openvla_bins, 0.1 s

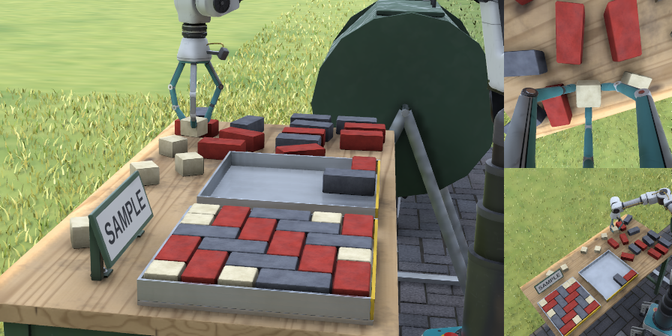R -141 -117 2053, -2 96 27, -86 12 -49, 51, tips 0 -32 198, 29 17 199, -25 16 198. Base. Camera 518, 2 -96 -28

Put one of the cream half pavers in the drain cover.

140 123 116 128 125 127 53 128 128 128 128 128 128 128 128 128 128 128 128
